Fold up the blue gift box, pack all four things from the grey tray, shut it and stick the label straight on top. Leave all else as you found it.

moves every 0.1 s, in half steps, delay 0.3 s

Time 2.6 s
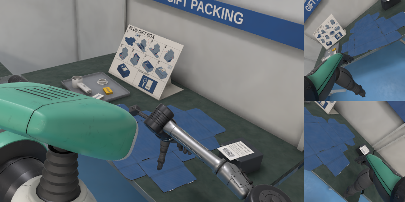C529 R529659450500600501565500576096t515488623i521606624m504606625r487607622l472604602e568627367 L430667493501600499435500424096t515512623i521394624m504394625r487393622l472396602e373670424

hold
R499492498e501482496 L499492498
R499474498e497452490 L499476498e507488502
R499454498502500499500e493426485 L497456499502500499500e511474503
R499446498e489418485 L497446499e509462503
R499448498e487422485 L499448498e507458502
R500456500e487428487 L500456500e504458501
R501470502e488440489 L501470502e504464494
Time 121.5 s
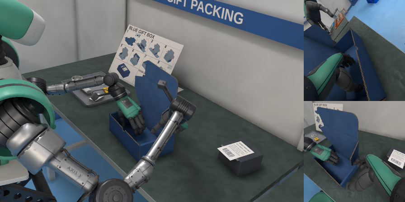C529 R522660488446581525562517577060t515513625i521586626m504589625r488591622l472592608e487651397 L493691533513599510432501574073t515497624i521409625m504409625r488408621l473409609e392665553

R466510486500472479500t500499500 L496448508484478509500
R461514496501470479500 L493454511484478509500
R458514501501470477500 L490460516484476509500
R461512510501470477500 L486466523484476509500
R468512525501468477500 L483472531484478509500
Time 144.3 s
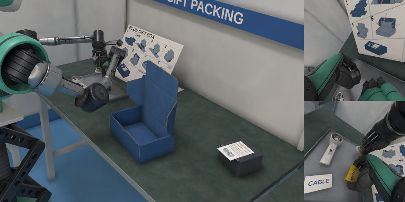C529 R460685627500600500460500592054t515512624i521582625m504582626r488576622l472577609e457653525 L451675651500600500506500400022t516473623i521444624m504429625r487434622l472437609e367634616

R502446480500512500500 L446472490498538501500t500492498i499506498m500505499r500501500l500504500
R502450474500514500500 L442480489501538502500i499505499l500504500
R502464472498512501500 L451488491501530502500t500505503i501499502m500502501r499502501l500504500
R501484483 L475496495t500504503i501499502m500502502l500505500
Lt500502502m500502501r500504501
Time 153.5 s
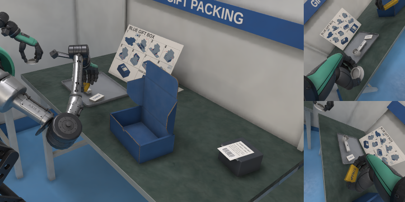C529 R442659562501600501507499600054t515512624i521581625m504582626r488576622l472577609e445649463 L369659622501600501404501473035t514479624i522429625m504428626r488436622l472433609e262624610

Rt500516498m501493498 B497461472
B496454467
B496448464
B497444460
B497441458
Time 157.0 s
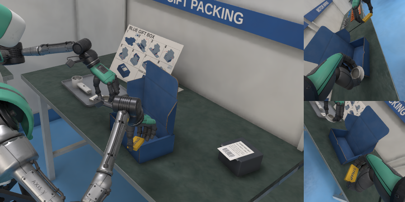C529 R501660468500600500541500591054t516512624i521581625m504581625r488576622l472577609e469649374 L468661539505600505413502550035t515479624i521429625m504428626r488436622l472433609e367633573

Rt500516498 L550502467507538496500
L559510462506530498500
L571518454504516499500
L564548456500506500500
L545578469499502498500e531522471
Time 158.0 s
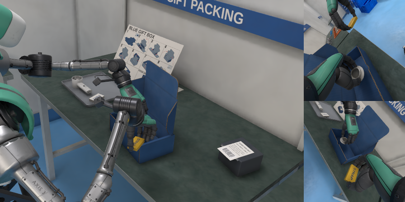C529 R501660468500600500541500591054t516512624i521581625m504581625r488576622l472577609e469649374 L495674522511599508443500582035t515479624i521429625m504428626r488436622l472433609e398640559

L498532501
L500516500
Lt499486497
hold
hold
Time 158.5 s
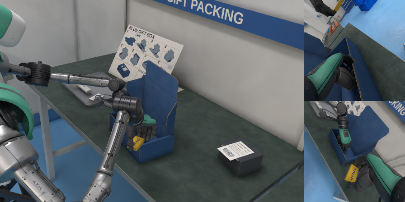C529 R501660468500600500541500591054t516512624i521581625m504581625r488576622l472577609e469649374 L496696522512599508443500582035t517479624i521430625m504429625r488436622l472433609e396647556

Lt500491498i499505499m500504499
Lt500498500i500501500m500501500
Lt501501500i500499500m500499500r500499500l500499500
Lt501501500i500499500m500499500r500498500l500498500
Lt500502500i500498500m500498500r500497500l500497500
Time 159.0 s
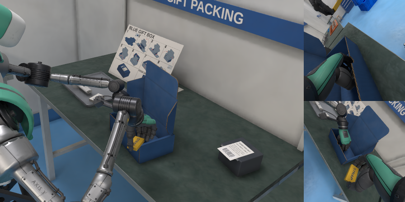C529 R501660468500600500541500591054t516512624i521581625m504581625r488576622l472577609e469649374 L496696521512599508442501582035t516479624i521430625m504429625r488436622l472433609e397647556

Lt500502500i500497500m500497500r500497500l500497500
Lt500506500i500493500m500493500r500491500l500491500
Lt499505500i500493500r500488500l501488500
Lr500488500
Lt499501500l500494500
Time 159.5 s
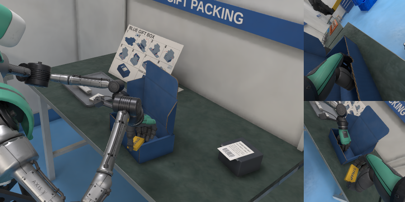C529 R501660468500600500541500591054t516512624i521581625m504581625r488576622l472577609e469649374 L496697522512599508442500582040t516482624i521427625m504427625r488433622l472431609e396647556

hold
hold
hold
hold
L500488500
L500450500
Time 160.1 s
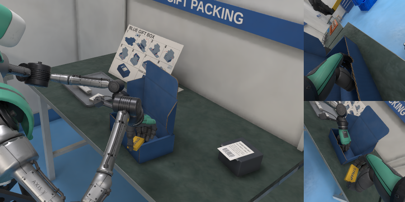C529 R501660468500600500541500591054t516512624i521581625m504581625r488576622l472577609e469649374 L496697522512599508442500582052t515487624i521420625m504420625r488419622l472417610e396647556

Rt499516498 L500412500
L500394500e509456520
L495394504
L483398512
R498500507500496500500 L465410522500498500500
R497498528501482496500 L446438534498492501500
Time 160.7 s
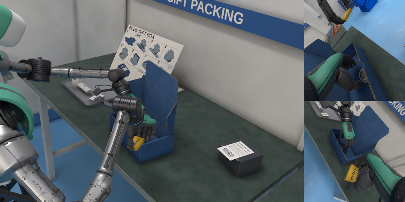C529 R501660468500600500541500591054t515512624i521581625m504581625r488576622l472577609e469649374 L496681522512599508442500582052t515487624i521420625m504420625r488419622l472417610e397642558

R494498548500468494500 L436468542497484503500
R494498559500462494500 L440488542495474504500
R494500559500460494500 L449494537495468504500
R495500556500460494500 L452498532495464504500
R495498556500462494500 L451496531495462504500
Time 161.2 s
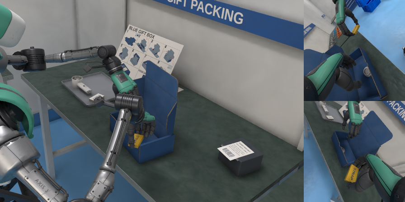C529 R500660474502600500529499596054t515512624i521581625m504582625r488576622l472577609e471650379 L485662528511599508438501578052t515487624i521420625m504420625r488419622l472417610e389635566

R495498556502462493500t502516498m500493499 L449496531495462504500
R495498556502462493500 L450496533495464504500
R495500556500462494500 L452496534495464504500
R493500557500462494500 L452496532495464504500e437474512
R493498557502462493500 L452496532495464504500
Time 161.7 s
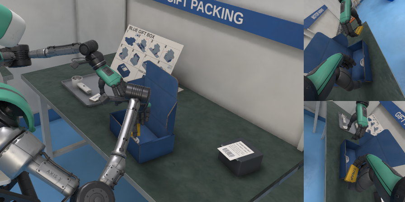C529 R499660489508600502493499600054t515512624i521581625m504582625r488576622l472577609e476651394 L471661537506600506416502554052t515487624i521420625m504420625r488419622l472417610e371634572

R494500561503466495500 L450496533495462504500
R494508573501476496500 L450496533495462504500
R494526580499486498500 L457496529495468504500
R494560565 L474498517497482503500
R496590541
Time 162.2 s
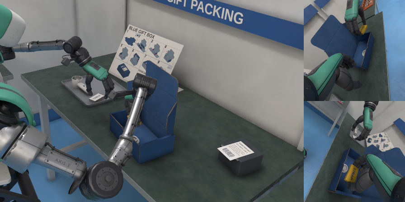C529 R497660505512599506460499592054t516512624i521581625m504581625r488576622l472577609e479648411 L458660546502600502403501522052t515487624i521420625m504420625r488419622l472417610e354628575

R499608517
R501606504
R499588498
R499564498
R497542499
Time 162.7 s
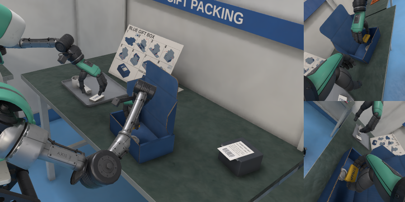C529 R496674519512599506454500589054t516512624i521581625m504581625r488576622l472577609e476652421 L452660550500600500400500507052t515487624i521420625m504420625r488419622l472417610e347624575

R498526501
R500510500
hold
hold
hold
